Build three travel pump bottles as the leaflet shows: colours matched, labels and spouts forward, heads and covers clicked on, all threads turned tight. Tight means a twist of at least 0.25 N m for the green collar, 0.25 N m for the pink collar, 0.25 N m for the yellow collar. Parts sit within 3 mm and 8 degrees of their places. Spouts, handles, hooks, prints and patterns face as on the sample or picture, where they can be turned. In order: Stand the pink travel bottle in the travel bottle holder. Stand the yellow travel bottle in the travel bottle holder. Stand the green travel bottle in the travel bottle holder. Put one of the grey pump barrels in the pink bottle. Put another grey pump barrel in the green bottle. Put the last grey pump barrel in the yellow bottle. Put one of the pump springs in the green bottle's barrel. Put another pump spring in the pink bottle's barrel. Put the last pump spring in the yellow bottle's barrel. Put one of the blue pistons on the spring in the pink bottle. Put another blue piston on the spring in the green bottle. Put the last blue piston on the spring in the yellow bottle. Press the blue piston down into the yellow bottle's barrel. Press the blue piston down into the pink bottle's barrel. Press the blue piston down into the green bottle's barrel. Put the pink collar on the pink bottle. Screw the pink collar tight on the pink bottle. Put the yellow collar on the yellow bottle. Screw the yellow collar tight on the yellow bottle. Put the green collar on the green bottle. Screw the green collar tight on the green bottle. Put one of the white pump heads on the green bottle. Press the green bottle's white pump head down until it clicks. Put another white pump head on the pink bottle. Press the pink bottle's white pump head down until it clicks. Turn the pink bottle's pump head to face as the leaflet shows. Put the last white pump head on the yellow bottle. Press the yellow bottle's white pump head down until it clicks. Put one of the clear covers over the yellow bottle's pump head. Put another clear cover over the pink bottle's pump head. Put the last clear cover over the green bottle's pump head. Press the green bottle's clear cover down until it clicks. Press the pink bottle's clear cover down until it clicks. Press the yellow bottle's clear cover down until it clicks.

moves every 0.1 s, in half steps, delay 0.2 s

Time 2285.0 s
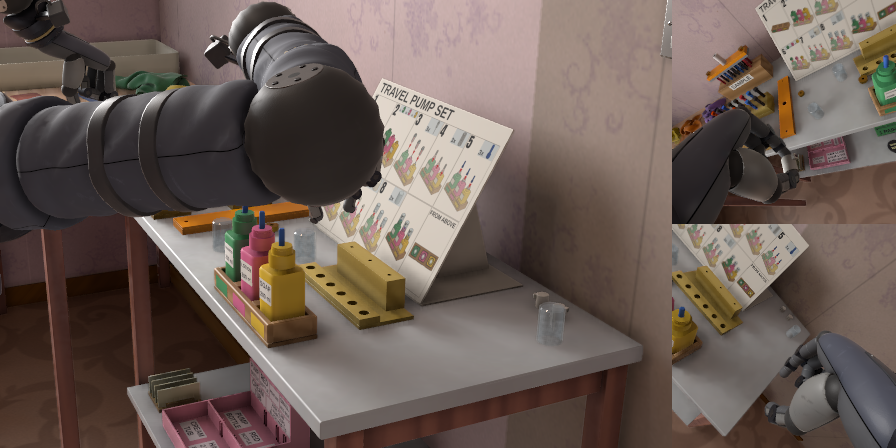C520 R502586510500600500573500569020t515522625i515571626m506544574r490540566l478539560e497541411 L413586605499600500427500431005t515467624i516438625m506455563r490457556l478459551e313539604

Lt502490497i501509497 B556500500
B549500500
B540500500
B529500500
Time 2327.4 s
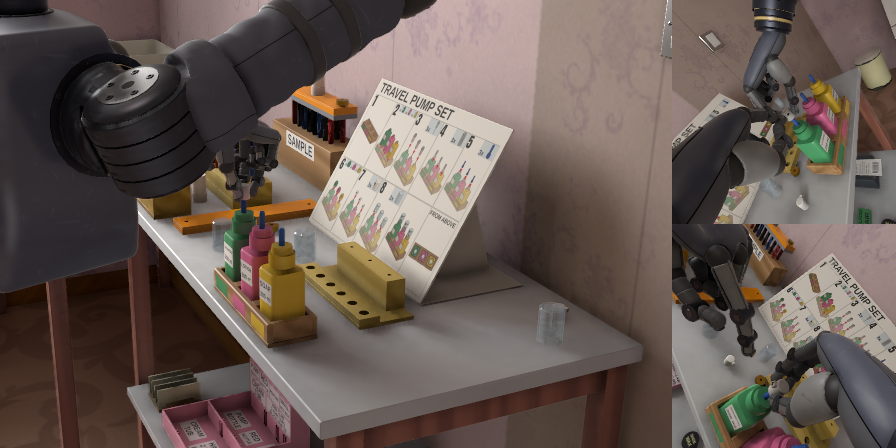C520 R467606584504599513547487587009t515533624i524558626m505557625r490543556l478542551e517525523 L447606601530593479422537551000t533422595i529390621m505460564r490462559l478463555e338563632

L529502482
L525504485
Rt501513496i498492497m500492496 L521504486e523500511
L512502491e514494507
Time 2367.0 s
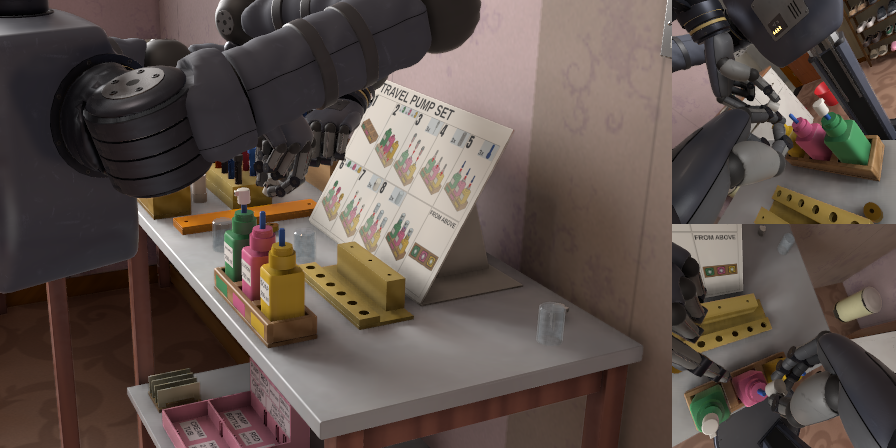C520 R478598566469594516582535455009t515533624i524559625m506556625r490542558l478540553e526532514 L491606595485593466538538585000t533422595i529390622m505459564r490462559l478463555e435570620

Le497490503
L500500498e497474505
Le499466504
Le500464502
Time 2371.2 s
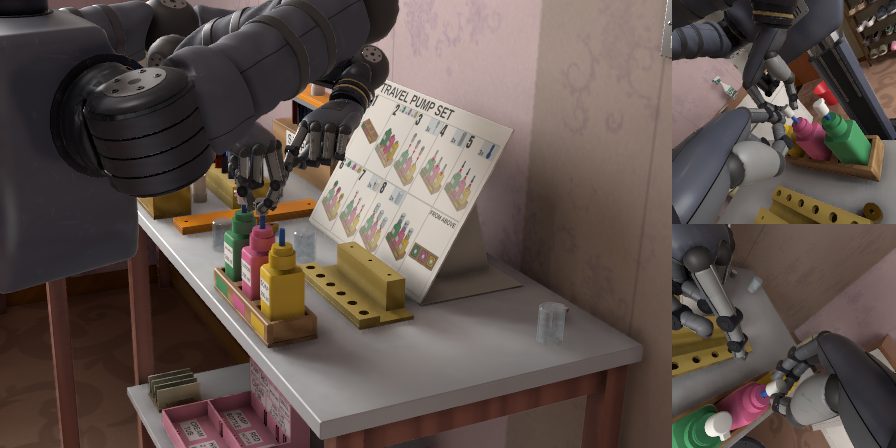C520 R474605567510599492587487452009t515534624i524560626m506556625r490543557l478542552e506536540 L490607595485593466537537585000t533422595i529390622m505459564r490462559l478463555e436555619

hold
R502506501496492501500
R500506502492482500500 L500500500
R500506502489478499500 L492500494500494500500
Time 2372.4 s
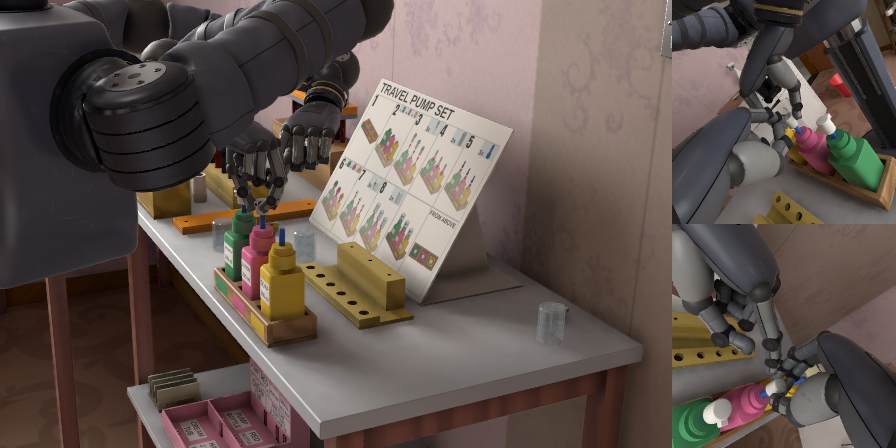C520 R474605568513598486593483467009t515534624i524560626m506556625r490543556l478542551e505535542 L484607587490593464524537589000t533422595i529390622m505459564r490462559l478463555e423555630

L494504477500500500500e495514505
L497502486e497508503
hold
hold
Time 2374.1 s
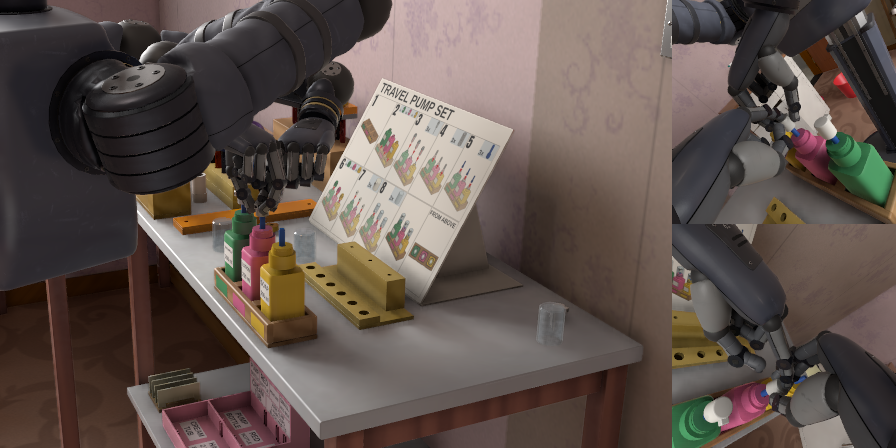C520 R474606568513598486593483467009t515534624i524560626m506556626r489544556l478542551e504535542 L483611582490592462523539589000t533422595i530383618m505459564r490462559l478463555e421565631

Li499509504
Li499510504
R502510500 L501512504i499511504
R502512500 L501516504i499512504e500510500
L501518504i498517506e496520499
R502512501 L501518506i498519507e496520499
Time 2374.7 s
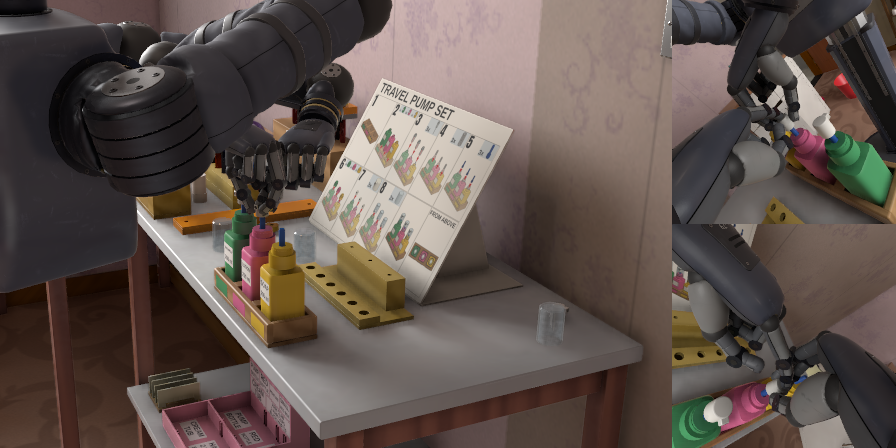C520 R474606568513598487593483467009t515534624i524560626m506556626r489544556l478542551e504535542 L483612582490592462523539589000t533422595i529382617m505459564r490462559l478463555e421566631

R502514501 L501520506i498520507
L501522504i499522508
L503520503i499522508
Li499523508
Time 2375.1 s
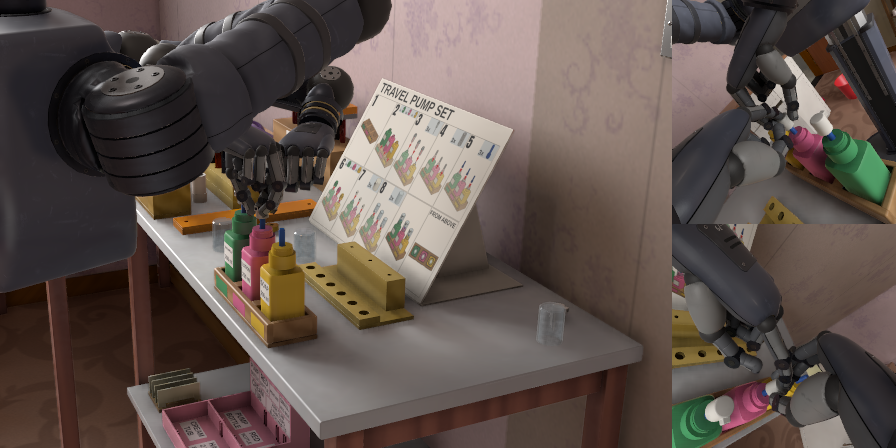C520 R474607568513598487593483467009t516534624i524561626m506556626r489544556l478542551e504535542 L482613583489592461523540589000t533422595i529383618m505459564r490462559l478463555e421570630

Li498525508
Li498526508
Li498527508
Li498528508
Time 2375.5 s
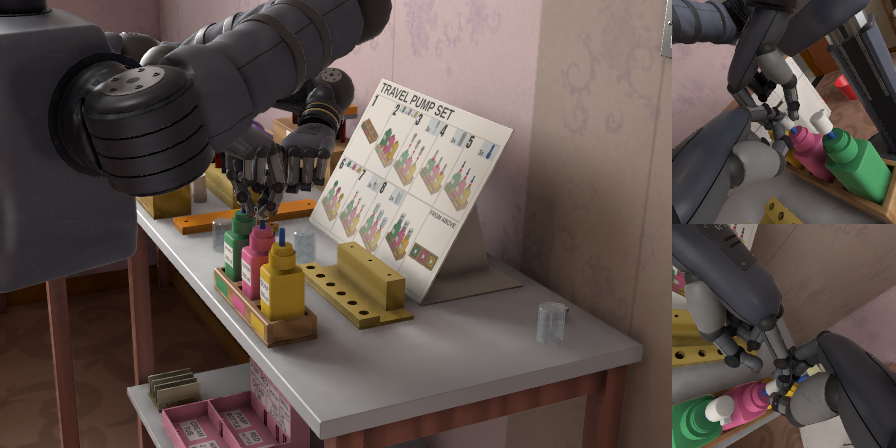C520 R474607568513598487593483467009t516534624i524561626m506556626r489544556l478542551e504535542 L483613582489591461523541588000t533422595i530383618m505459564r490462559l478463555e421570630

L501520506i497529508
R500508500 L501524506i497530508
L500526506i497531508
L500528506i497532509
R502508501 Li497534509
L501526506i497535509
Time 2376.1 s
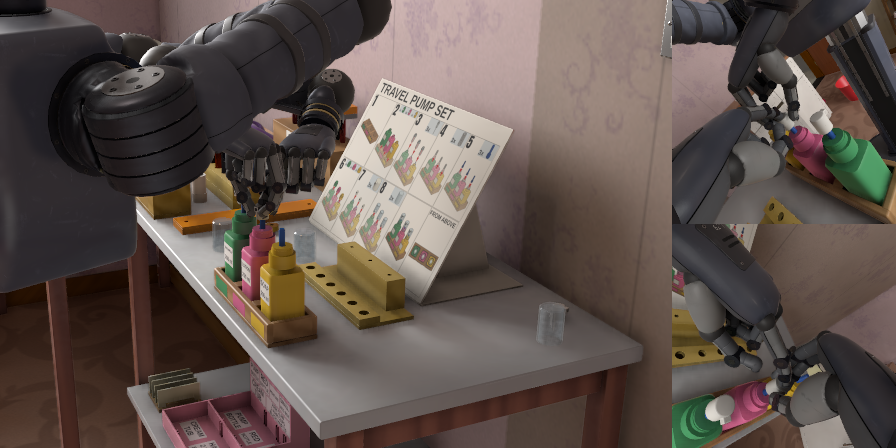C520 R474607568513598487593483467009t516535624i524561626m507556626r489544556l478542551e504535542 L483613582489591460523541588000t533422595i529383618m505459564r490462559l478463555e421570630

Li497536509
Li497537509
Li497538509
L501518504
L498510500i497538509
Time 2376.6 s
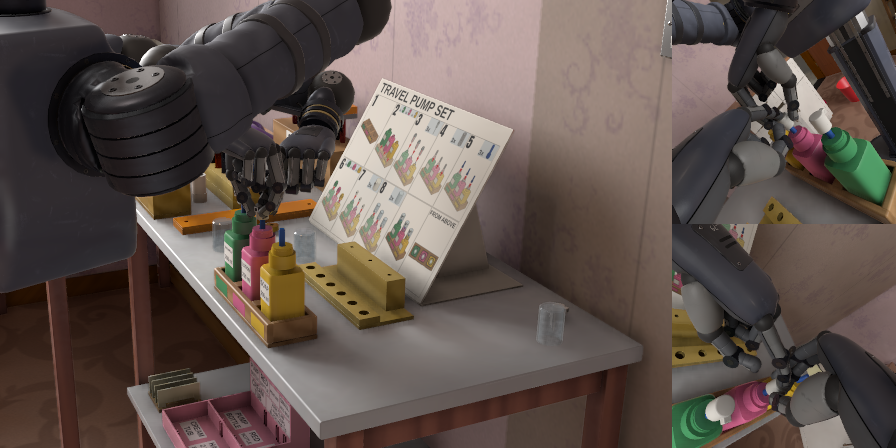C520 R474607568513598487593483467009t516535624i524561626m507556626r489544556l478542551e504535542 L483613583489591459523542588000t533422595i529382618m505459564r490462559l478463555e421571630

L498504499i497536508
L498498500i497535506
L498494500i497533505
Rt501506498m500498499 L500490502
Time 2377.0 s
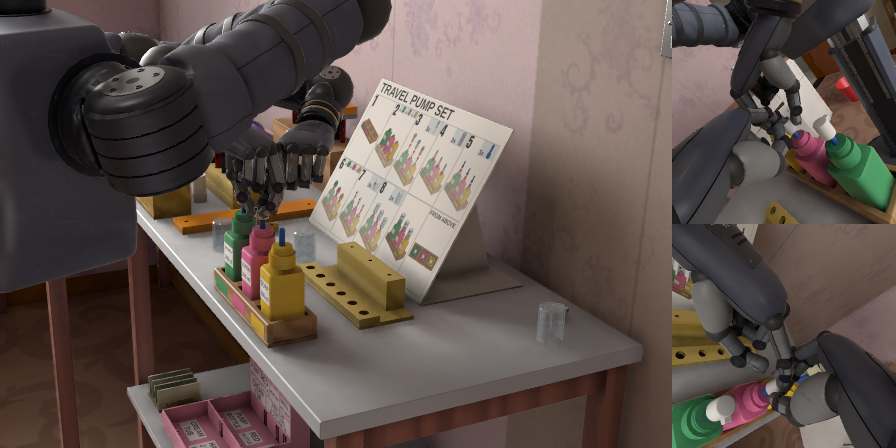C520 R474607568513598487593483467009t516535624i524561626m507556626r489544556l478542551e504535542 L482611581489591460523541588000t533422595i529391622m505459564r490462559l478463555e421570630

R501506498 L504492517i497527502
R501502498 L509496535e504482501
L513496544i499505500
L515488550i502483499
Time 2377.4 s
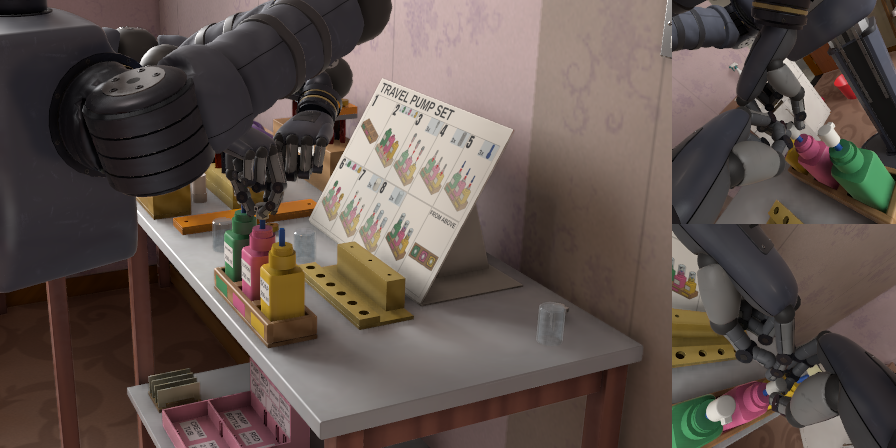C520 R474607568513598487593483467009t516534624i524561626m507555625r489544556l478542551e504535542 L482608583490592463523539589000t533423596i526417626m505459564r490462559l478463555e420568631

L515482558i502479498
L516480564i501483497
R500502500 L517482558i501489497
L513486544i501492497
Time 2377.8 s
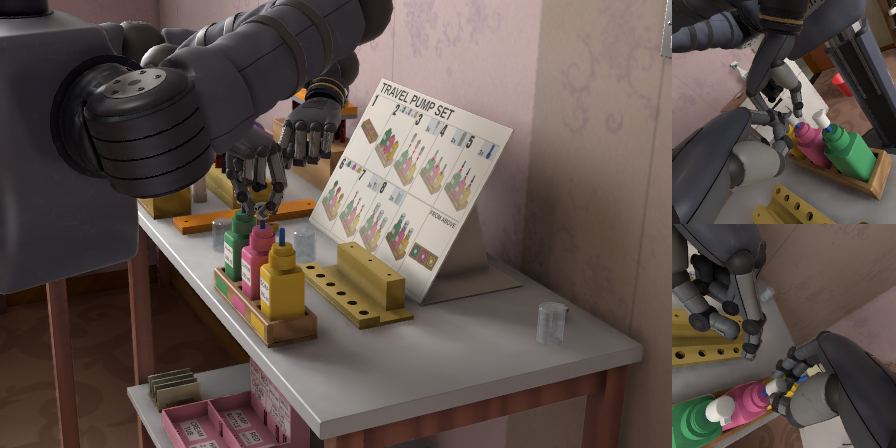C520 R474607568513598486593483467009t516534624i524561626m507555625r489544556l478542551e504535542 L485605595490593463523538590000t533422595i528400625m505459564r490462559l478463555e422566630

L508492523
L502496508
hold
hold
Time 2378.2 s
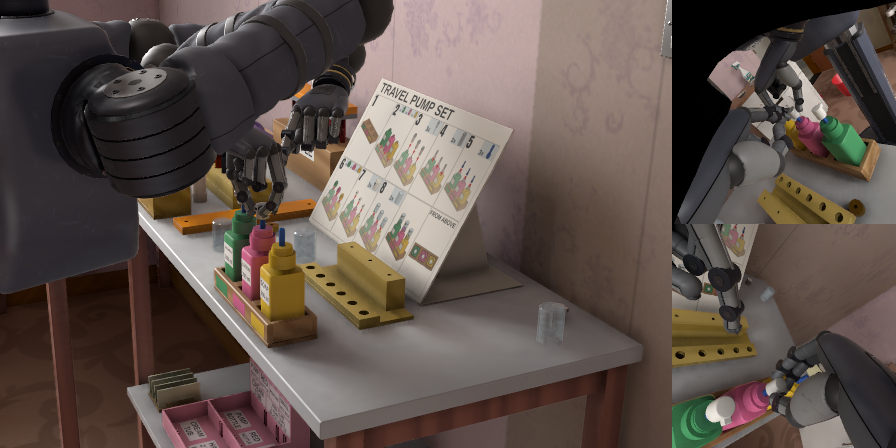C520 R474607568513598486593484467009t516534624i524561626m507555625r489544556l478542551e504535542 L488603603490593463523538590000t533422595i529391621m505459564r490462559l478463555e426564628

R502502500500526500500
R502502501500554500500e496508507
R501504504500566500500
R500504502500562500500t502506499m500499500
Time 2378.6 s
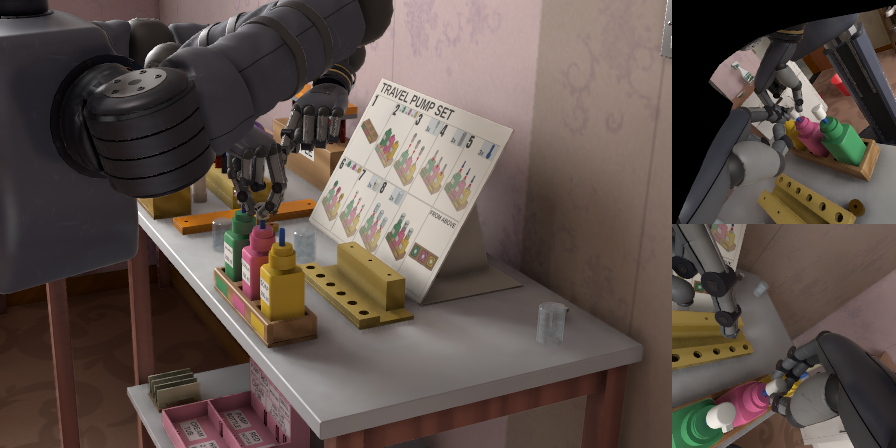C520 R474607568511598485588484455009t515534624i524561626m507555625r489544556l478542551e504536542 L488603603490593464523538590000t533422595i529390621m505459564r490462559l478463555e426564628

R502502500500538500500t503507499i498492497m500498499e502506500
R502502500t505507499
R500502500500502500500t505508498
hold
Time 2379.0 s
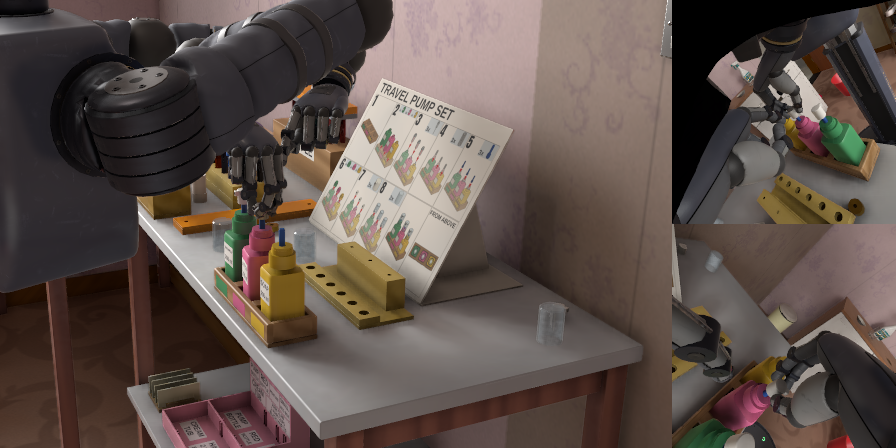C520 R474607568505598482567483428009t513533624i524559625m507556626r489544556l478542551e504538542 L488603603490593464523538590000t533422595i529390621m505459564r490462559l478463555e426564628

hold
Rt504506499i499495499
Rt501502500i500498500m500499500
Rt500499500i500501500m500501500
Rt500498500i500502500m500502500
Rt500497500i500503500m500504500
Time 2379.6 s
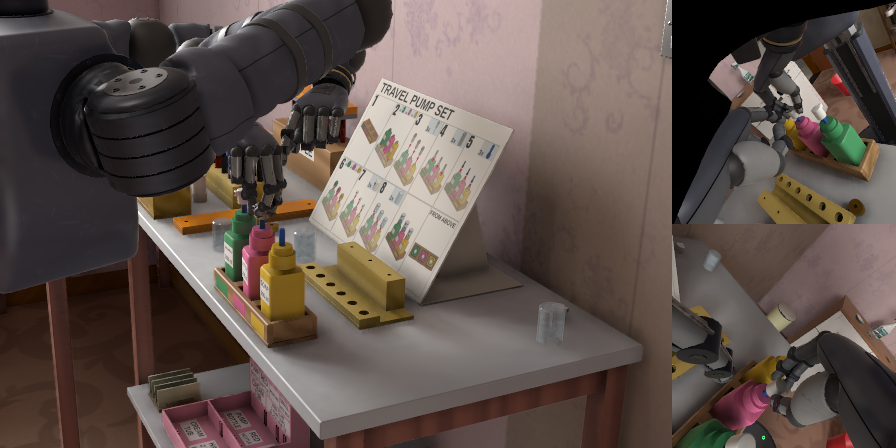C520 R474607568505598482566483427010t513533624i525560626m507556626r489544556l478542551e504538542 L488603603490593464523538590000t533422595i529390621m505459564r490462559l478463555e426564628

Rt500496500i500504500m500505500
Rt501492500i499507500m500512500r500498503l501498504
Rt501494500r500499503l500499503
Rt501497500m500506500r500499505l501498505
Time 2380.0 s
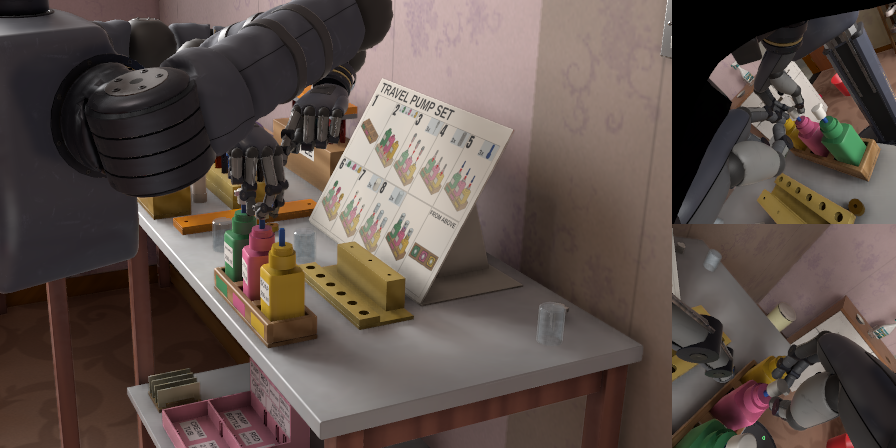C520 R474607568505598482567483427018t513529624i524564626m507561626r489543556l478542551e504538542 L488603603490593464523538590000t533422595i529390621m505459564r490462559l478463555e426564628

Rt501499500r500499503l500500503
Rr501497504l500500503
Rr500498504l500500502
R500498500r500499503
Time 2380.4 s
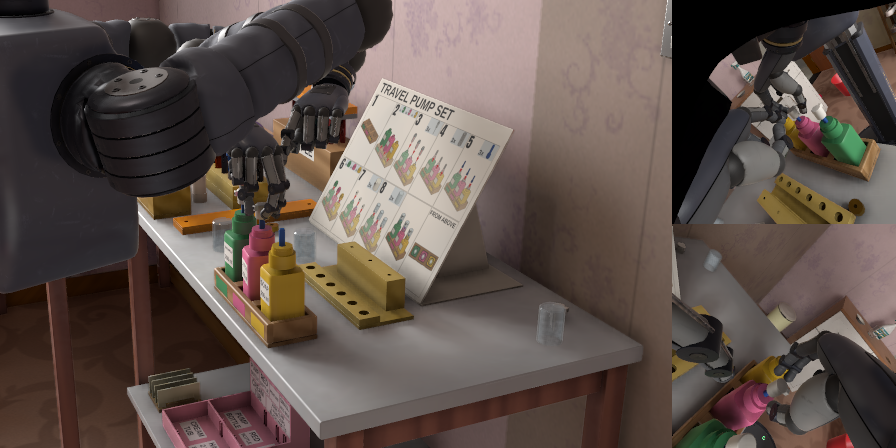C520 R474607568505598482567483427030t515524624i523569626m507569626r490541561l478540556e504538542 L488603603490593464523538590000t533422595i529390621m505459564r490462559l478463555e426564628

R500486500l501500501
R500474500r500501501l501500501e495474495
R500468498r500501501e492464494
R498470499l500499501e492468494
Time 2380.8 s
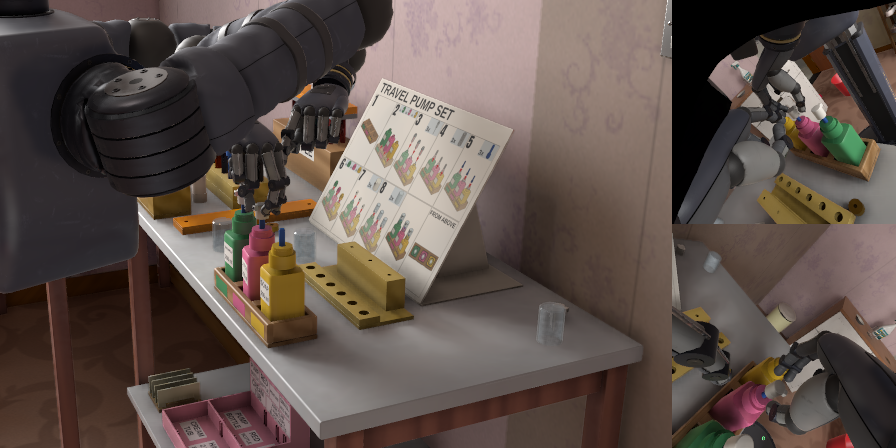C520 R474605568505598482567483427030t515524624i523569626m507569626r490540565l478540558e504537542 L488603603490593464523538590000t533422595i529390621m505459564r490462559l478463555e426564628

R498482500e497482495
R500494500
hold
L500500500
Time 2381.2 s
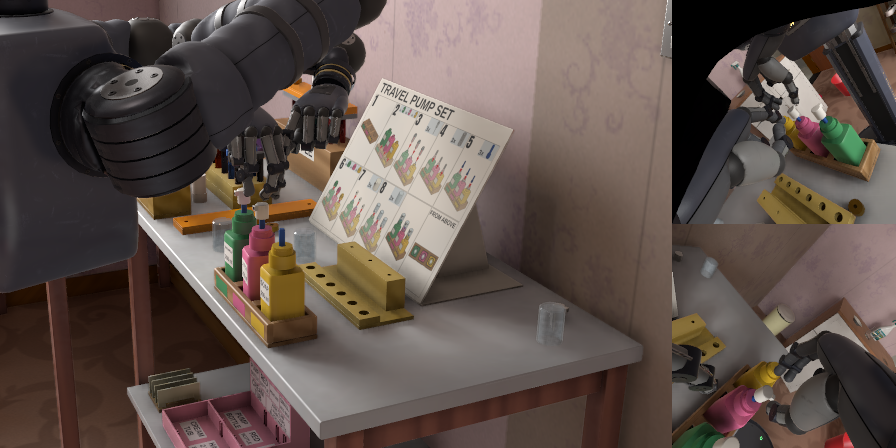C520 R474600568505598482567483427030t515524624i523569626m507569626r490540566l478539559e503531541 L487603603490593464523538590000t533422595i529390621m505459564r490462559l478463555e426564628

R500500500500498502500t500501500i500499500m500499500
R501504498507488504500e515508492
R501508498516476506500e527512483
R503512495520466507500e525498477
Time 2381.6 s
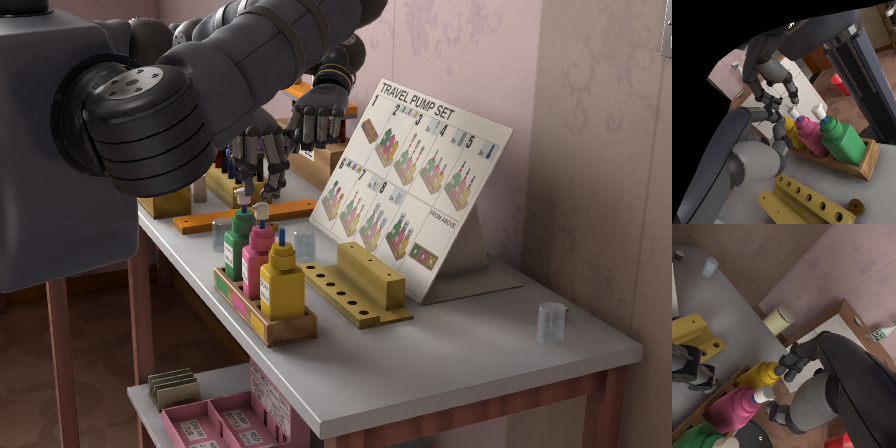C520 R474600568504598483568484428029t515525624i523569626m507569626r490540566l478539559e503531541 L488603603490593464523538590000t533422595i529390621m505459564r490462559l478463555e426564628

R503516495522464505500e513472476
R501524498513478503500e499466486
R500530498504492501500e494488500
R500522500e497502505
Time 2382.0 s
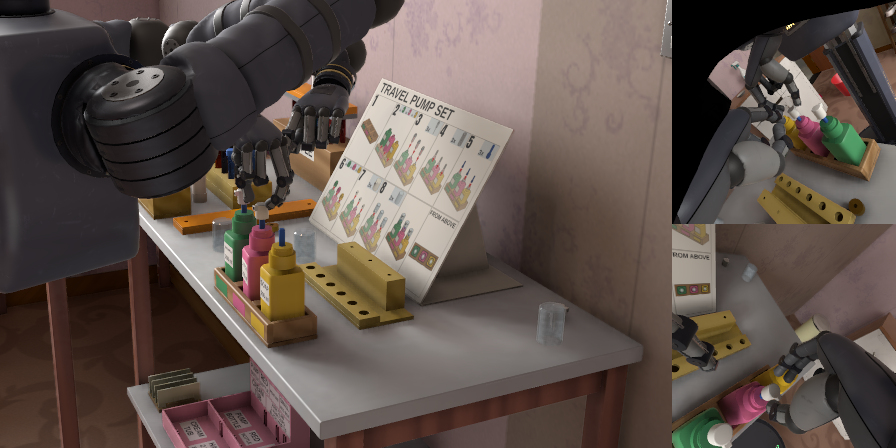C520 R475604568502600498583497445028t515525624i523568626m507568626r490540566l478539559e507529536 L488603603490593464523538590000t533422595i529390621m505459564r490462559l478463555e426564628

hold
hold
hold
hold
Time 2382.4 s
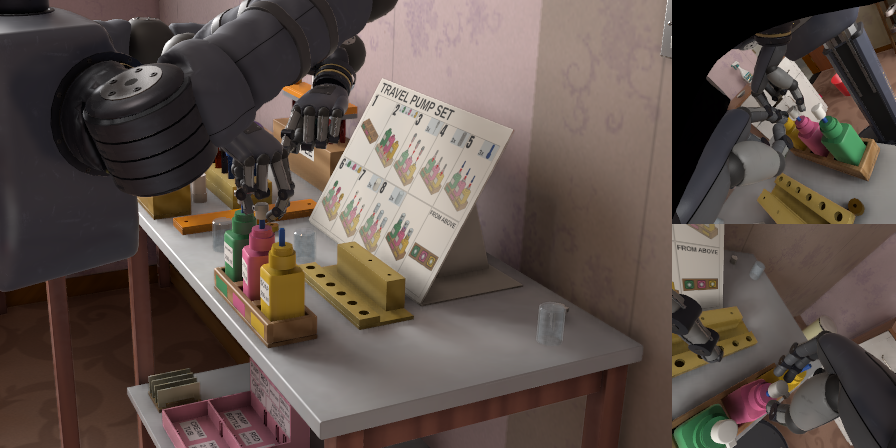C520 R475608568502600499584497446028t515525624i523568626m507568626r490540566l478539559e506528537 L488603603490593464523538590000t533422595i529390621m505459564r490462559l478463555e426564628

hold
hold
R498500500
hold
hold
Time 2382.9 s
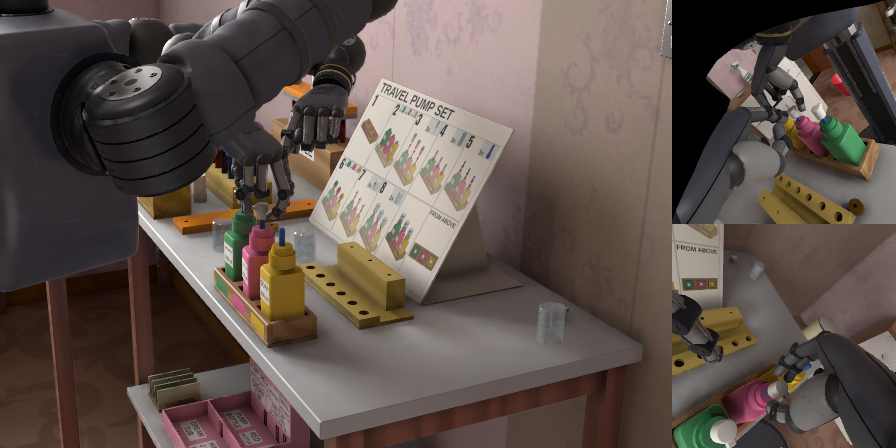C520 R475607568502600499584497446028t515525624i523568626m507568626r490540566l478539559e506528537 L488603603490593464523538590000t533422595i529390621m505459564r490462559l478463555e426564628

hold
Rt500505500i500493500m500494500
hold
Rt500505500i500493499m500494499
Rt500504500i500493499m500494499
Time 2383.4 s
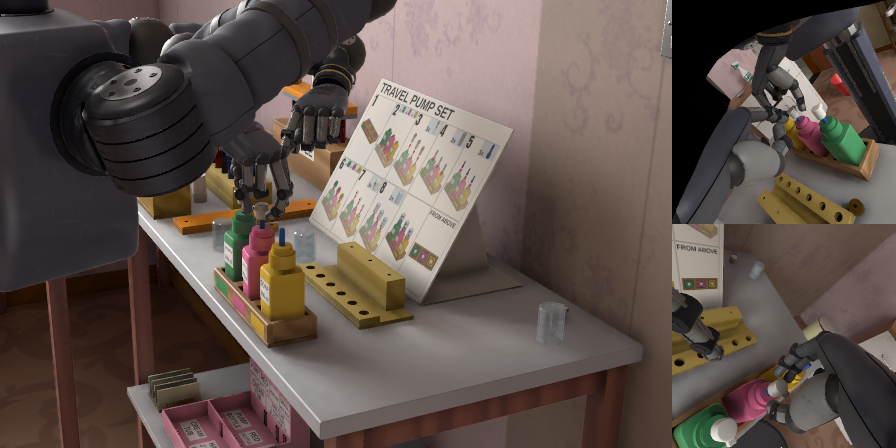C520 R474607568502600499584497446025t515526624i524567626m507567626r490540566l478539559e506528537 L488603603490593464523538590000t533422595i529390621m505459564r490462559l478463555e426564628

Rt500504500i500494500m500495500
Rt500499500i500500499m500496500
Ri500501499m500495500
Rm500495500
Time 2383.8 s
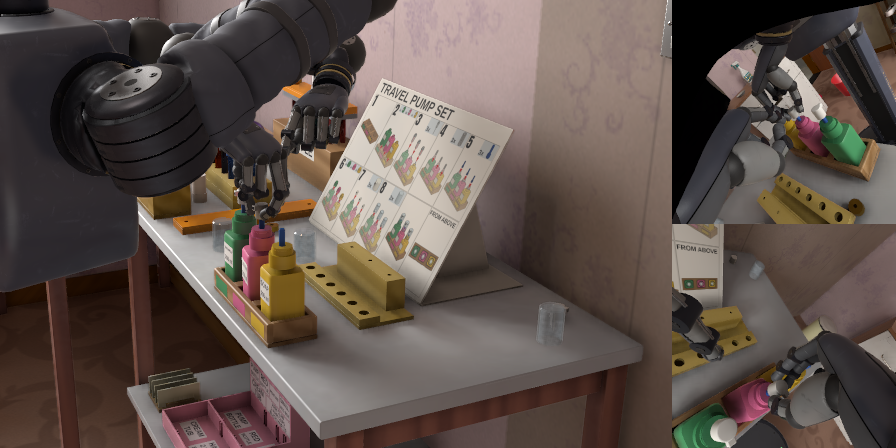C520 R475607568502600499584497446013t515531625i524559626m507559625r490540566l478539559e506528537 L488603603490593464523538590000t533422595i529390621m505459564r490462559l478463555e426564628

Rt500505499i499497500m499499499
Rt500508499i499496500r500500498l501501498
Rt500507499r500500497
R500502500m500498499r500500497l501500497
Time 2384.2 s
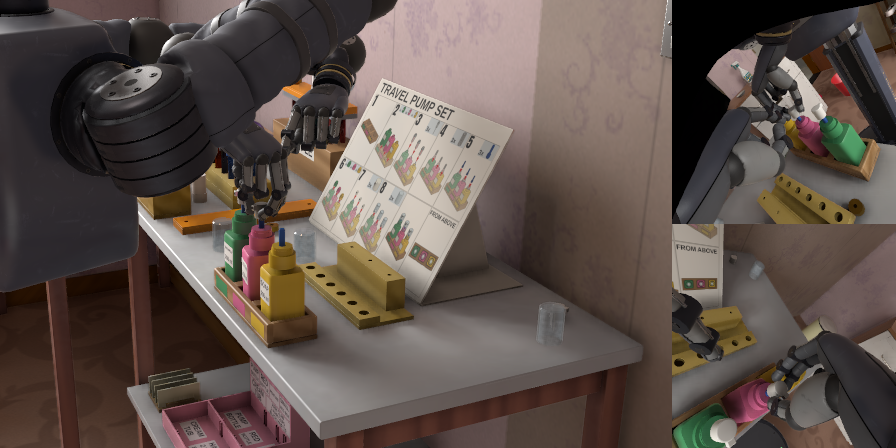C520 R475607568502600499584497446013t515530625i524560625m507556626r490540566l478539559e506528537 L488603603490593464523538590000t533422595i529390621m505459564r490462559l478463555e426564628

R500502500500520500500i500495499r500500497l500500498e507518502
R500502500500552500500t501506498m500497499r500500497l500500498
R500502500500556500500t501507498i499495498l500501498
R500502500500532500500t502508498r500501497l500501498
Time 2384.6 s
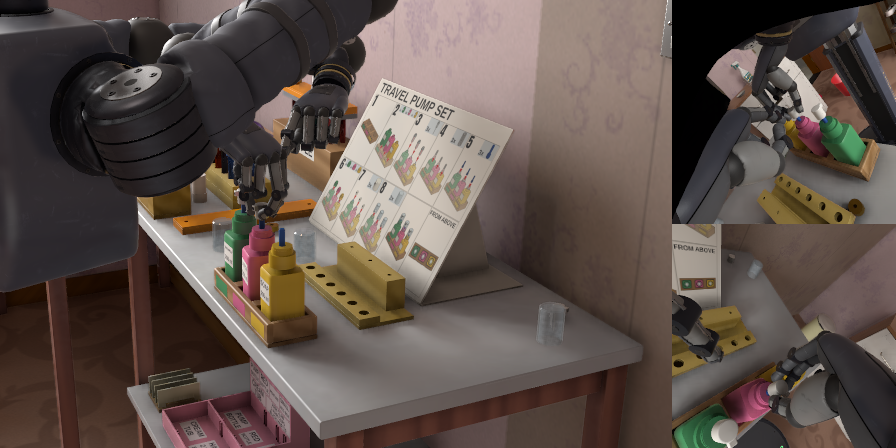C520 R474607568502600499581497441011t514532625i524559626m506557625r490540562l479539556e507529537 L487603603490593464523538590000t533422595i529390621m505459564r490462559l478463555e426564628

R500500500t504508498i499495498m500497499l500501498
Ri499495498r500501498l500501498
Rr500501498l500501498
Ri498494498r500501498l500501498
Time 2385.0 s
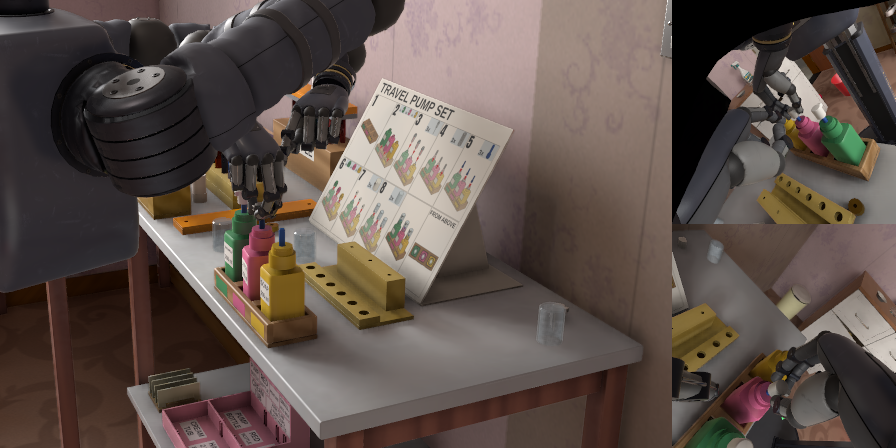C520 R474608568502600498563497422010t513532624i524559625m506556625r490541559l478541554e507532538 L488603603490593464523538590000t533422595i529390621m505459564r490462559l478463555e426564628

hold
hold
Rr499501499
hold
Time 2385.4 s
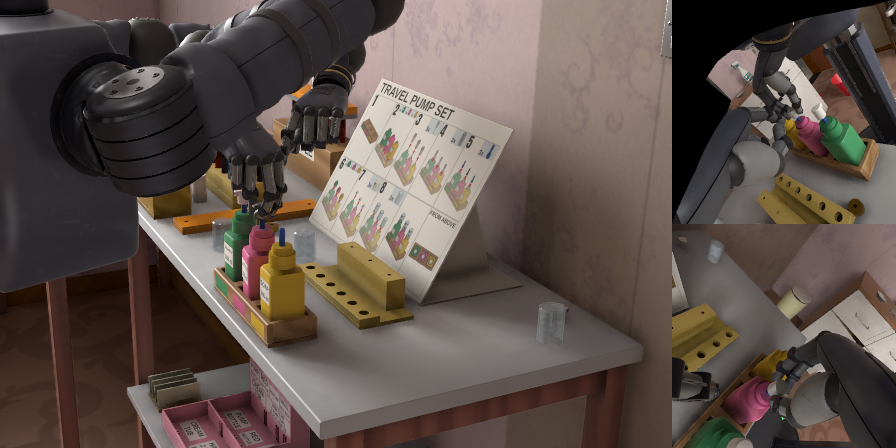C520 R474608568502600498563498423010t514532624i524559625m506556625r490542557l478542551e508532538 L488603603490593464523538590000t533422595i529390621m505459564r490462559l478463555e426564628

hold
R500500500500508500500
R500500500500514500500
R500500500500510500500
R500500500500500500500
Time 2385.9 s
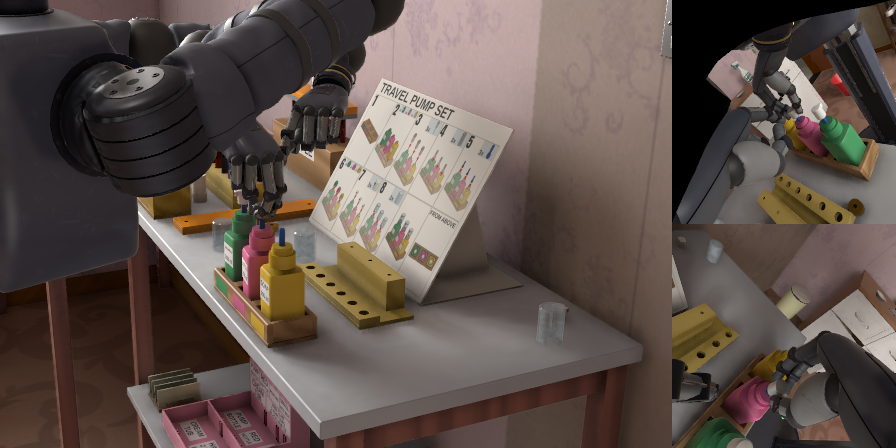C520 R474608568502600498562498421010t514532624i524559626m506556625r489543556l478542551e508532538 L488603603490593464523538590000t533422595i529390621m505459564r490462559l478463555e426564628

R500500500500478500500
R500500500500460500500
R500498500500470500500
R500500500500488500500
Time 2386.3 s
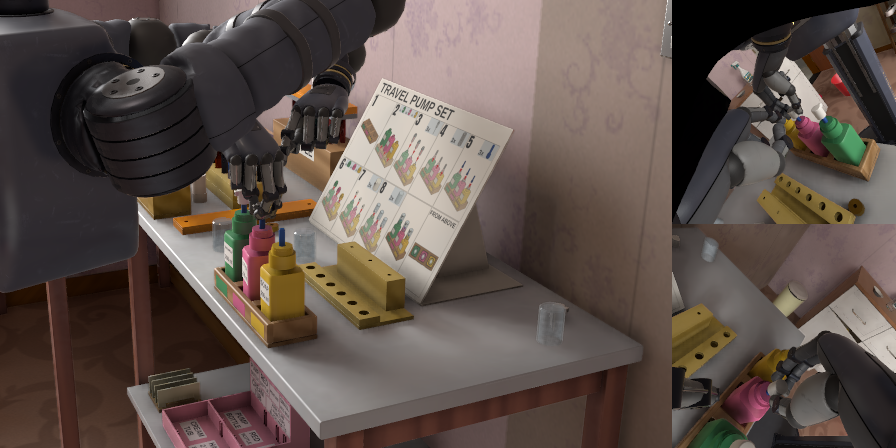C520 R474608568502600498563498423010t514532624i524559626m506555625r489543556l478542551e508532538 L488603603490593464523538590000t533422595i529390621m505459564r490462559l478463555e426564628

Rt502505499i499494498m500501500
Rr500500501l501499501
Rt501506499r500500502
R500502498l501499502
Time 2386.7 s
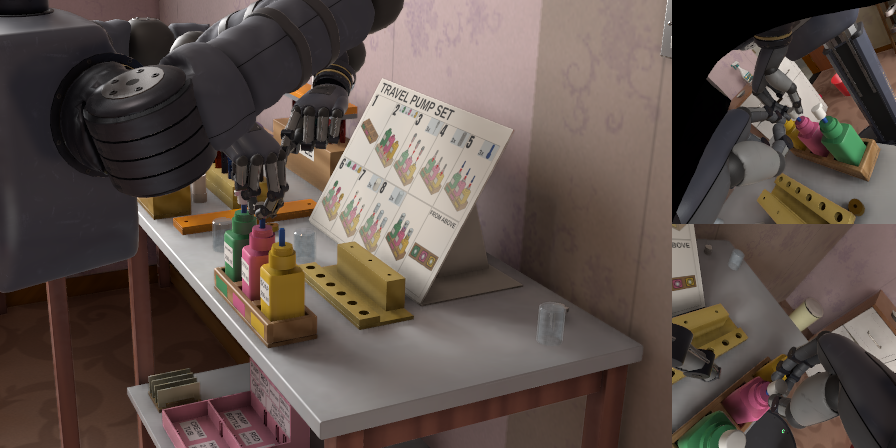C520 R474608568502600498574498432010t515532624i524559626m506556625r489543556l478542551e507531537 L488603603490593464523538590000t533422595i529390621m505459564r490462559l478463555e426564628

R500504500500502500500
R500504500500512500500
R500504500500522500500
R500502500500518500500t502507498i499493498m500499500l500500499
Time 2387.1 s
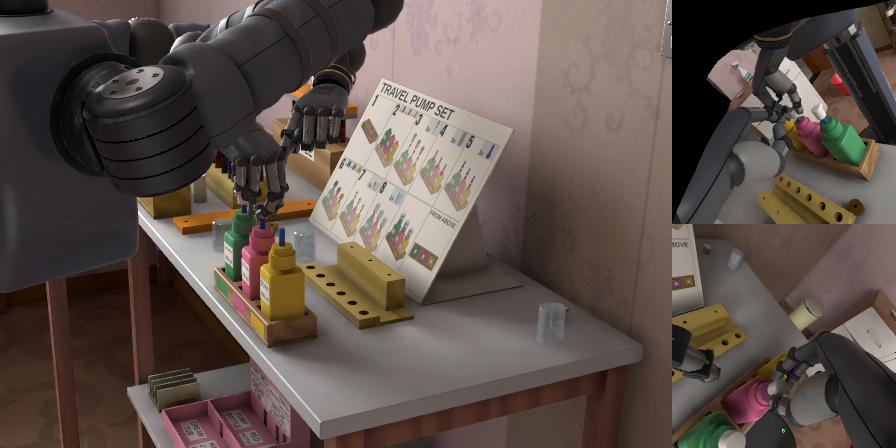C520 R474608568502600499572498431010t515532625i524559626m506556625r490543558l479541553e507531537 L488603603490593464523538590000t533422595i529390621m505459564r490462559l478463555e426564628

Rt502508498r500500499
Rr500500498l500501499
Rl500501499
R500502500500502500500t503508498
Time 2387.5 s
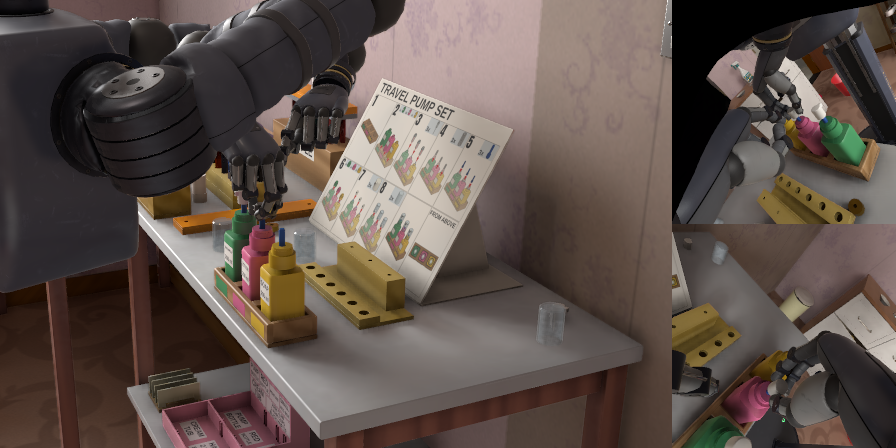C520 R474608568502600498565498424010t514533624i524559626m506556625r490543557l478541552e508532538 L488603603490593464523538590000t533422595i529390621m505459564r490462559l478463555e426564628

R500504500500512500500
R500504500500522500500
R502502500500518500500
hold
hold
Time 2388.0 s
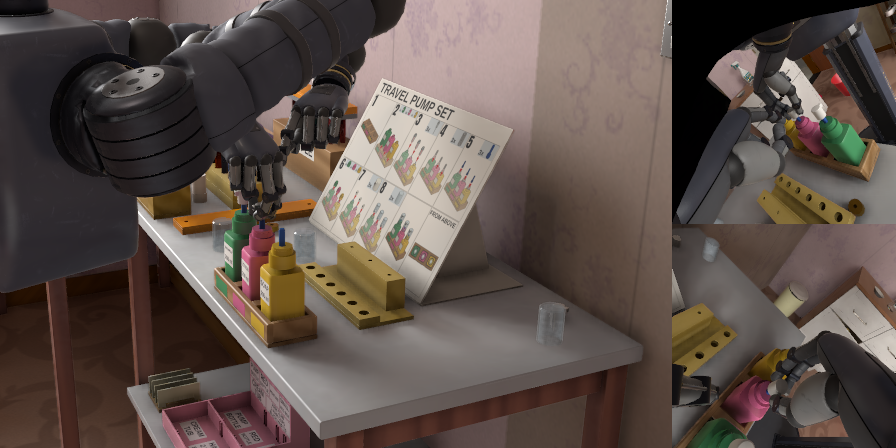C520 R474608568502600498559498419010t514533624i524559626m506556625r490543556l478542551e508533538 L487603603490593464523538590000t533422595i529390621m505459564r490462559l478463555e426564628

R500502500500524500500t504509497i498492497m500498499
R500502500500542500500t504514496i498489496m500496498
R502502501499532502500m500495498
Rt505515495i497489496
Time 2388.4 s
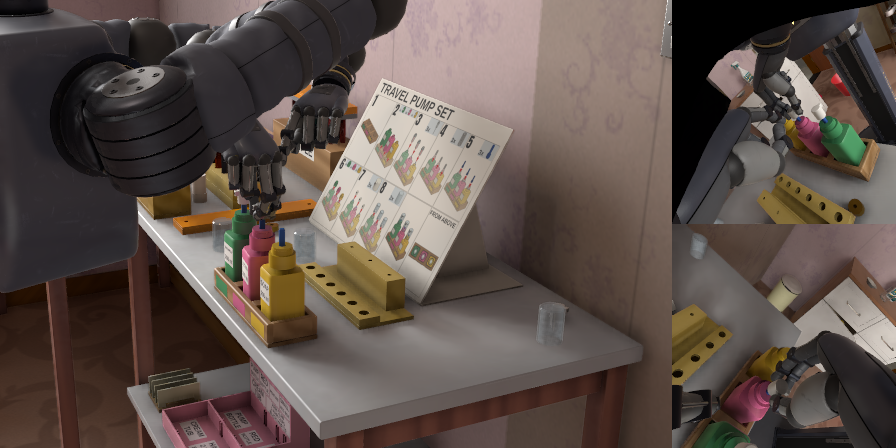C520 R474608568502600498551498414009t514533624i524559626m506556625r490543556l478542551e508533537 L487603603490593464523538590000t533422595i529390621m505459564r490462559l478463555e426564628

R500500500500504500500i497489496r500501499
hold
hold
R500500500500506500500
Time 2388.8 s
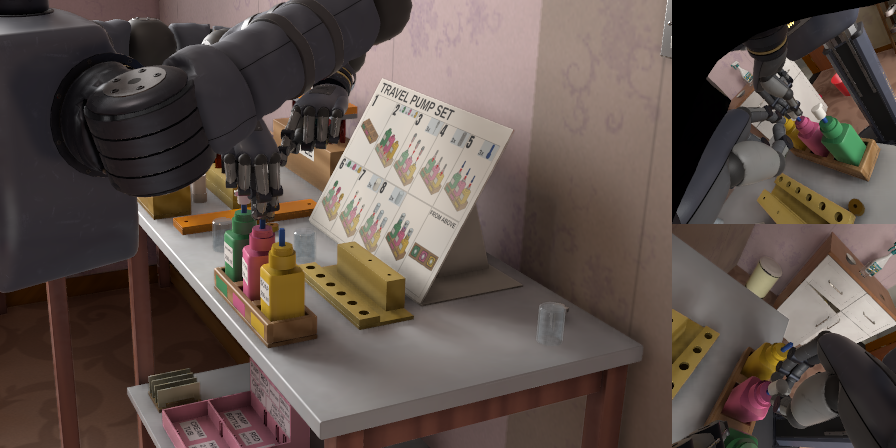C520 R474608568501600498538498407008t513533624i524558625m506555625r490543556l478542551e509534537 L488603603490593464523538590000t533422595i529390621m505459564r490462559l478463555e426564628

R500500500500514500500t507515496i497488496
hold
R500500500500500500500
R500500500500476500500
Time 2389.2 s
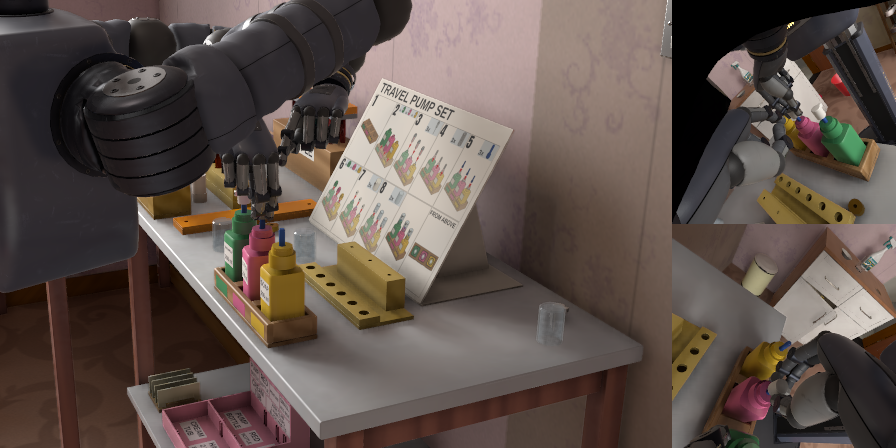C520 R474608568501600498533497406008t513533624i524559626m506555625r490543556l478542551e510535537 L488603603490593464523538590000t533422595i529390621m505459564r490462559l478463555e426564628

R500500498500456500500
R500500500500466500500
Rt503515495i498487495m500498499
R502502500
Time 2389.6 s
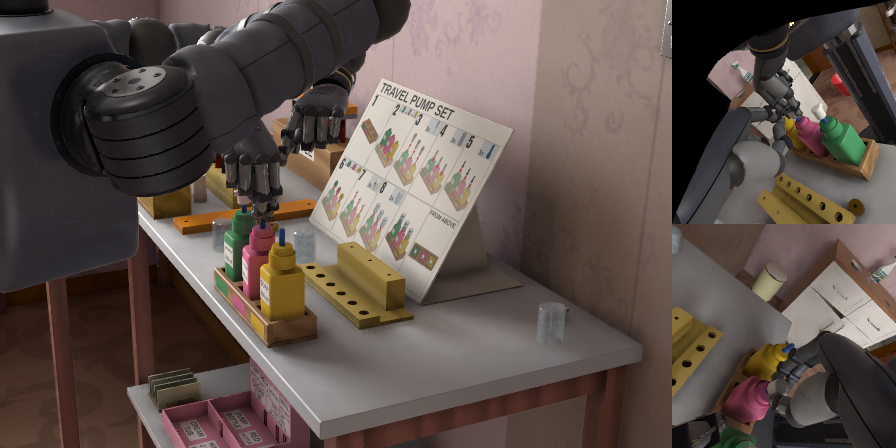C520 R474608568501600498547498412009t516533624i523559626m506554624r490543556l478542551e509534537 L488603603490593464523538590000t533422595i529390621m505459564r490462559l478463555e426564628

hold
R500502500500496500500
R500500500500478500500
R500500500500464500500
